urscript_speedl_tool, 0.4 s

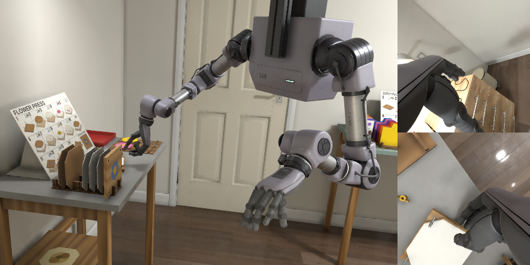R -269 529 1516, -77 62 -11, 62 78 7, 17, tips 15 31 125, 22 63 125, 5 63 125, -11 40 66, -27 38 59. L 183 426 761, -9 96 -28, 84 22 49, 96, tips 15 12 123, 26 -105 124, 5 -106 125, -16 -106 122, -40 -102 103. Base. Camera 606, 2 28 96, 100 -6 0

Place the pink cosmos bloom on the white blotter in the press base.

speedl(in_tool([0.151, 0.036, -0.001, -0.39, 0.72, 1.08]), a=5) # right
rq_move(121) # right
set_thumb([0.000, -0.036, 0.000]) # right
set_index([0.002, 0.033, 0.000]) # right
set_middle([0.000, 0.033, 0.000]) # right
set_ring([0.000, 0.000, 0.000]) # right
set_little([0.000, 0.000, 0.000]) # right
speedl(in_tool([0.000, 0.000, 0.000, 0.00, 0.00, 0.00]), a=5) # left
rq_move(0) # left
set_thumb([0.000, 0.000, 0.000]) # left
set_index([0.000, 0.000, 0.000]) # left
set_middle([0.000, 0.000, 0.000]) # left
set_ring([0.000, 0.000, 0.000]) # left
set_little([0.000, 0.000, 0.000]) # left
set_base([0.000, 0.000, 0.000])
